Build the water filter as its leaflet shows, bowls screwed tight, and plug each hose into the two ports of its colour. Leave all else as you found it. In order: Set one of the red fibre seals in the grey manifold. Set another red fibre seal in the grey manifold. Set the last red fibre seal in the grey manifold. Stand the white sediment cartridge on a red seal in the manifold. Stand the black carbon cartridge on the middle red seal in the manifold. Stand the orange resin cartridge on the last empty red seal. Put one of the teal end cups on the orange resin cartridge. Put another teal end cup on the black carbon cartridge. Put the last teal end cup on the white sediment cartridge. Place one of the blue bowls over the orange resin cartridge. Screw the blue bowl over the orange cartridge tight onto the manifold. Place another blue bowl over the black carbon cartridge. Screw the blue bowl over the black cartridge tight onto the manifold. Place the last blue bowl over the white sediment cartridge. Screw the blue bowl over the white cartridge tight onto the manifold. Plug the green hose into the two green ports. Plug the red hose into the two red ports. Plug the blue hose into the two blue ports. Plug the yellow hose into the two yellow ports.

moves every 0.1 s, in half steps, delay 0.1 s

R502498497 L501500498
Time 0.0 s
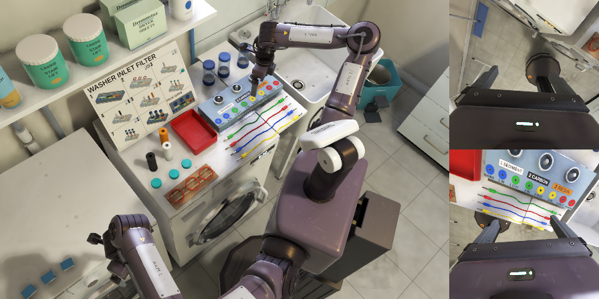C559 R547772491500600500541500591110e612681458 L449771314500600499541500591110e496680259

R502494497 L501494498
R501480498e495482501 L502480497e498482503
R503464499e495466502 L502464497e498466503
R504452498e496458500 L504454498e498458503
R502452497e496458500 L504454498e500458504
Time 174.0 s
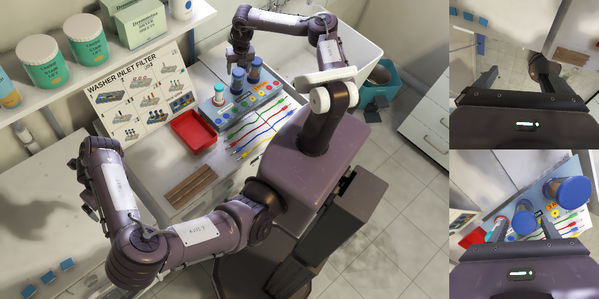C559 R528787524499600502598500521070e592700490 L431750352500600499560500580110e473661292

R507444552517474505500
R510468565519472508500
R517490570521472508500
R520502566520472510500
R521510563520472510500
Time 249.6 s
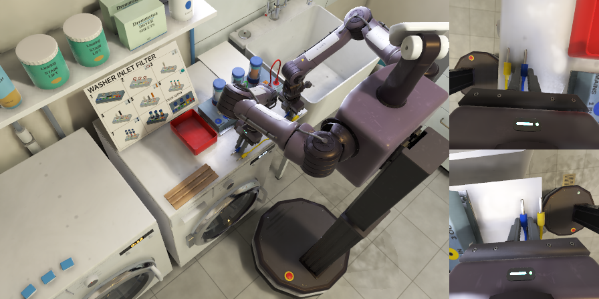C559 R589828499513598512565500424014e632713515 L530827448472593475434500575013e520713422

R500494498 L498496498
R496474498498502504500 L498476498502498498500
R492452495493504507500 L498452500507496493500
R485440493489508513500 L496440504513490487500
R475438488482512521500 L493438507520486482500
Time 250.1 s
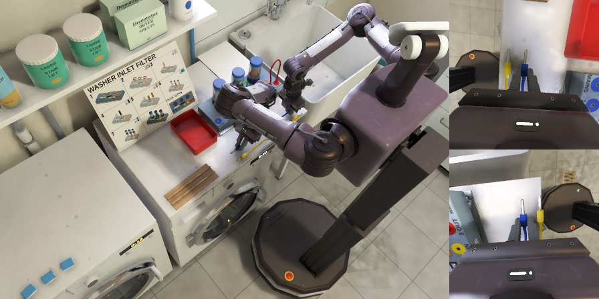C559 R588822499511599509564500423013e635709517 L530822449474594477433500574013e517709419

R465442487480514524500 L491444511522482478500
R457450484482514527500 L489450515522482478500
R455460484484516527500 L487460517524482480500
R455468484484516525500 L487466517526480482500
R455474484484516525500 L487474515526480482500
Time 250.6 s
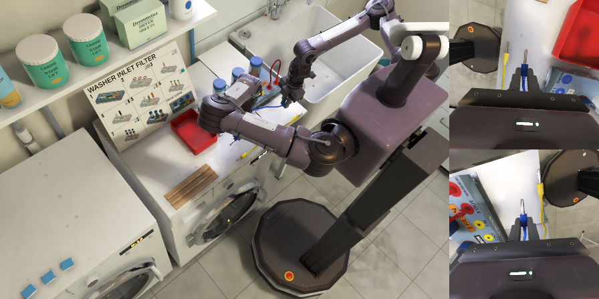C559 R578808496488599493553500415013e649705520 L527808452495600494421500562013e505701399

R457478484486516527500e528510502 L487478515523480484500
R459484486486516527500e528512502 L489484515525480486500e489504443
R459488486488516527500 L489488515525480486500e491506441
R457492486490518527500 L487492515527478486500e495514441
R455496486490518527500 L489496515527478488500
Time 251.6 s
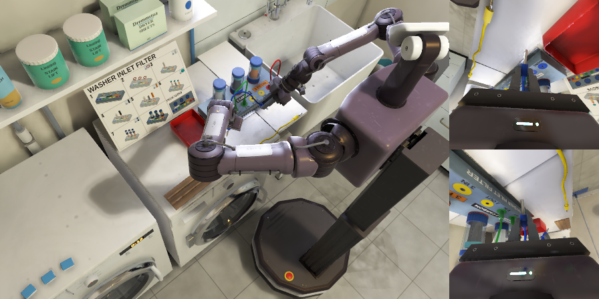C559 R552802488438577485523500403013e661717520 L519803462512588545403501525013e501706365

R441498485496518528500 L482500523528476496500
R443500485496520528500 L482500523528476496500
R445500485498520528500 L484498523528476498500
R449498488500520528500 L484498521526476500500
R453500492502520528500 L488500521526476502500
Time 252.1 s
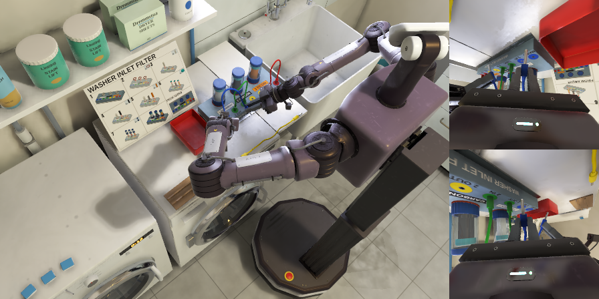C559 R535803484418557496505499400013e655730516 L513803469502573568400500502013e502712357

R458500496502520528500 L488500521528476502500
R462500499502520528500 L490500519528476502500
R466500503504520526500 L493500517526476504500
R468500503504520524500 L493500517526474506500
R471500506504520522500 L493500517523474508500
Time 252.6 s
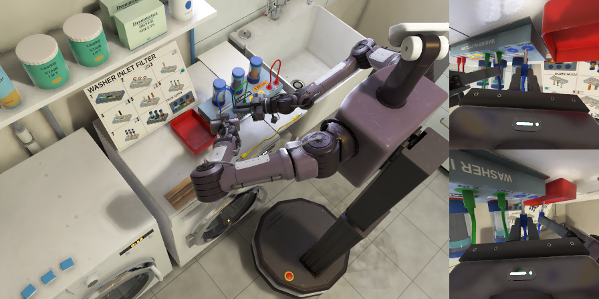C559 R523803484407535513486500401013e647744508 L510803474483554583402501480013e504721358

R473500508504518520500 L495500516519478508500
R479500506505514516500 L497500514516482505500
R488500505503510510500 L499498510510488505500e504520528
R496498502 L502498504504494502500
R500498500500502502500
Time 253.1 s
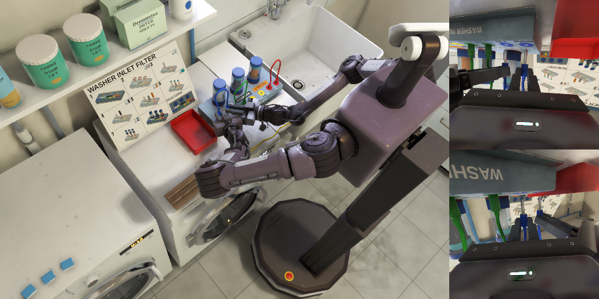C559 R516804485406518528471500404013e639753498 L508804478465539585408500462013e505730365

R502498500
hold
L502498500
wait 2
R504496500 L504496502
hold
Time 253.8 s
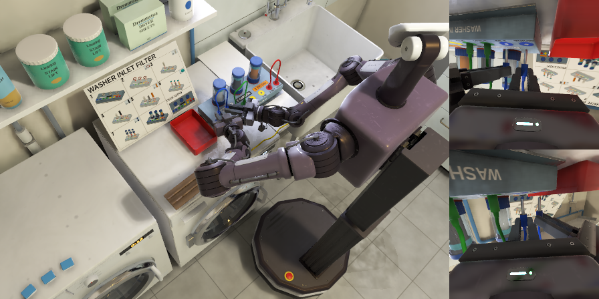C559 R515804485406518529470500405013e638753498 L507804478464538585408500461013e505730366

hold
hold
R504506500502500502500e492498497 L504508498502500502500
R504514500 L504516498504500502500
R504518500500500502500 L502520498
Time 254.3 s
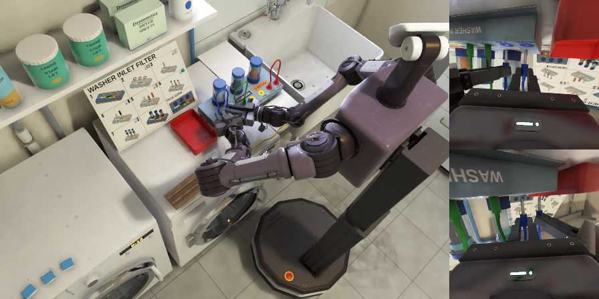C559 R516805486406517529470500405013e638753498 L508805479464537586408500461013e506731366

R504522498 L502522498
R504524498 L504524498
R504528498 L504528498498500500500
R506530499498498496500 L504530498496500500500
R506538499497498492500 L504536496492500497500
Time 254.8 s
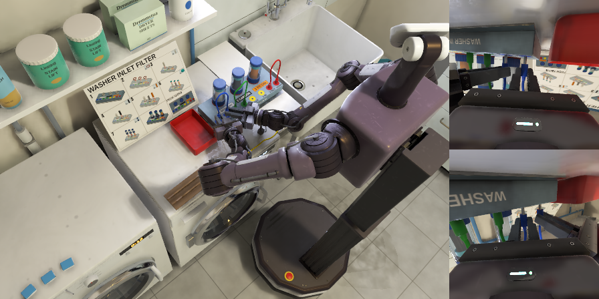C559 R516810486406515529470500405013e636756494 L508811478463536586408500461013e507735369

R506536499 L504534496
R508542497499500490500 L506542495490502495500
R508548497 L506548495
R508554497 L506546495
R510556497495498486500 L507542493
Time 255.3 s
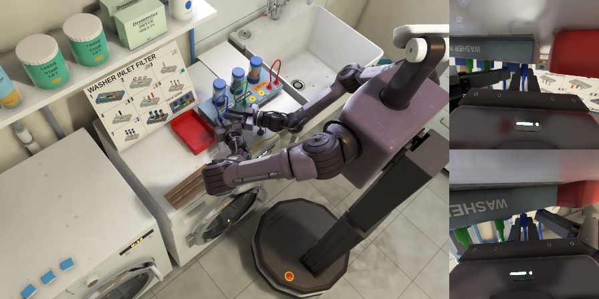C559 R516812486406514530470500405013e635757492 L507814478463536586408500460013e508737370

R510548497 L507544493488502495500
hold
R510538497 L507542493
R506526497499500490500 L504530494488502497500
R504512498499500494500 L504516498492502497500
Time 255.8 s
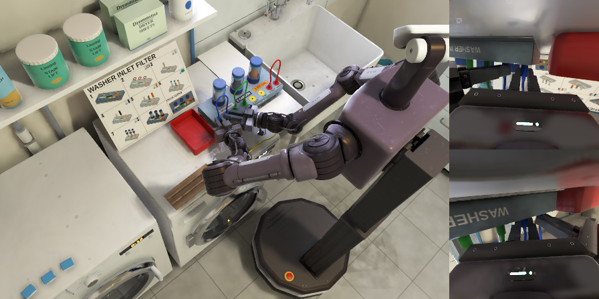C559 R516814486406515529470499405013e635758491 L507814478463535586408500460013e509738371

R504502498498498496500 L504506500494500499500
R502496498500498498500 L504500500496500500500
R502494498 L504498500
hold
hold
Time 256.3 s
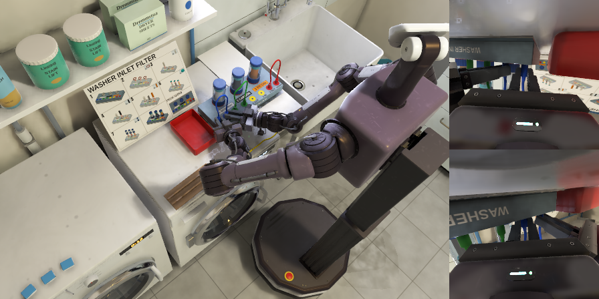C559 R516814486406517529471500404013e636758492 L508814478463536586408500460013e508737370

R502496500 L502498500500500500500
R502500500500500500510 L502500500500500500510
R502500500500500500509 L500500500500500500509
hold
hold
hold
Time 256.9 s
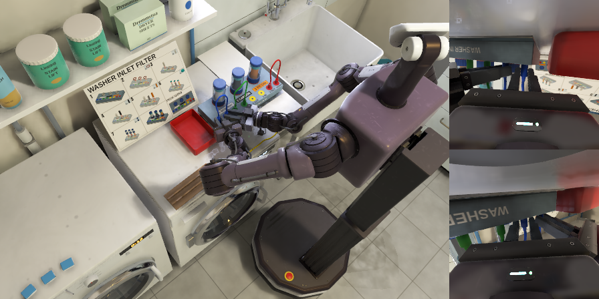C559 R516814486406517529471500404023e636758492 L507814478463536586408500460022e508737370

L504498498
R506498499 L506498497
R518490496500498498500 L509492485498502500500
R533484493500496496500 L514484473496506498500
R535482495497488488500 L516480473490514497500e484458473
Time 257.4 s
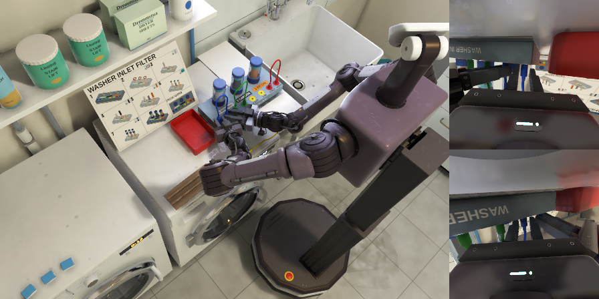C559 R517813485406517528471500404022e637757493 L508814477464537586408500461022e508736368

R531484495496482480500 L516482479482522494500
R532482501496480476500 L513484483478526494500
R538484501494478473500 L516484481476528494500
R544482502496478474500 L520482478476528494500
R550482500498478472500 L522484476474526496500
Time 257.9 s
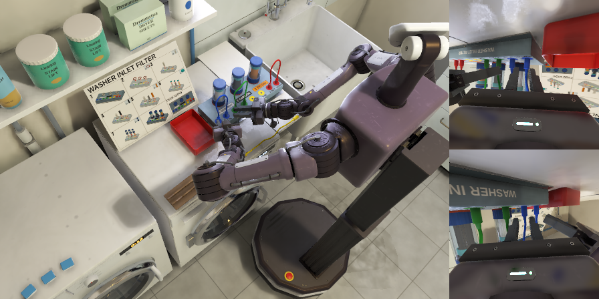C559 R526809485407536513487500401022e647744508 L511809471483552584402500480022e504723359

R558484503499478470500 L524486474474526498500
R562484505499480470500e533432533 L524486474474526500500
R566488508501480470500 L526488472474526500500
R566490508503480470500 L526488472474524502500
R566490508503480470500 L527490470474524504500
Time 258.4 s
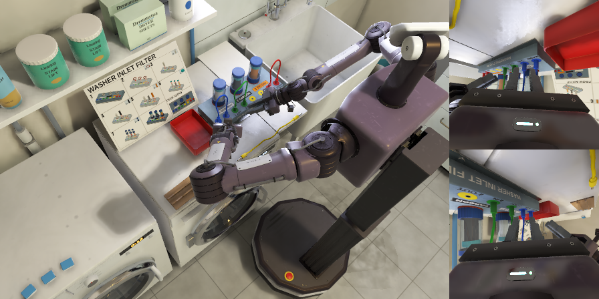C559 R541805485420560495506500400022e658727517 L518805464503571571400500505022e503712354

R566492508505480470500 L526492472472524504500
R562494507507480468500 L524494474472524504500
R558496505507480468500 L522494476473524506500
R554496507507480470500 L522496476473524508500
R552498506509482471500 L520498478473524510500
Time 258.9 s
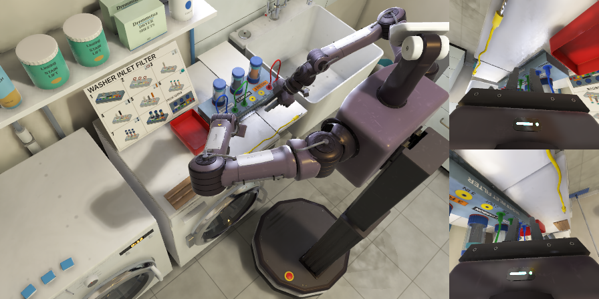C559 R558803487442580485525501403022e663714520 L524803457514586549404500527022e502707358

R550502504511482469500 L520500480475524510500e491480557
R550504504511482469504e462468503 L520504480475522510504e493478564
R548506506512482471500 L518506479475522512500
R546508506514482471500 L518508479475522514500
R548514504514482471500 L520512480477522516500
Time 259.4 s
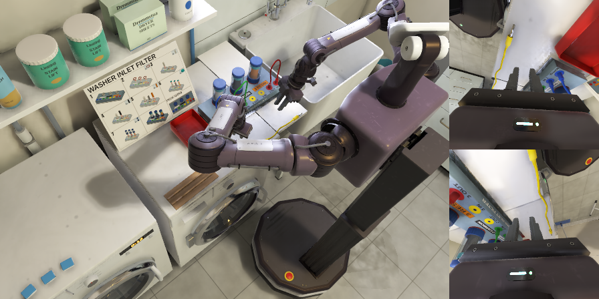C559 R572803489469594486541500409022e657706521 L529804451513596523412500548022e500701372

R550516504516482471500 L520516480477520516500
R550518504516484471500 L518520477477520516500
R550522506518484473500 L518522477478520518500
R548524506518484473500 L520524478478520518500
R544524504518486473500 L518524481478518518500
